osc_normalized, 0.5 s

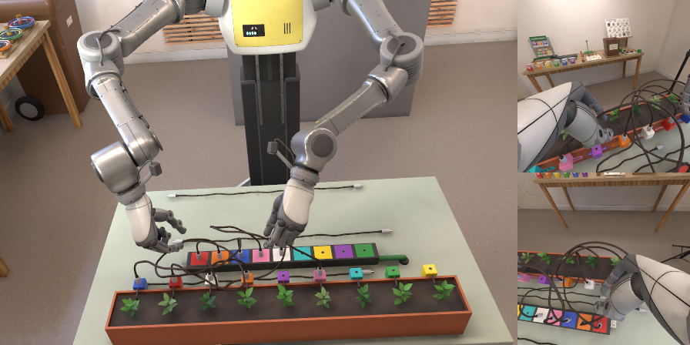R 786 -236 213, -32 55 -77, 87 -16 -48, 9, tips 16 33 134, 16 68 135, 7 47 80, -11 43 71. L 814 -29 231, 1 -50 -87, -100 0 -1, 8, tips 16 -33 134, 17 -68 135, 7 -47 80, -11 -44 71. Base. Camera 1483 -13 995, -76 -3 -65, 1 100 -6

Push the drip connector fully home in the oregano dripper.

[-0.396, -0.072, 0.068, -0.251, -0.060, 0.087, 0.83, 0.000, 0.000, 0.000, 0.000, 0.000, 0.000, 0.000, 0.000, 0.000, 0.000, 0.000, 0.000, -0.436, 0.268, 0.109, 0.251, 0.010, 0.000, 0.83, 0.000, 0.000, 0.000, 0.000, 0.000, 0.000, 0.000, 0.000, 0.000, 0.000, 0.000, 0.000, 0.000, 0.000, 0.000]
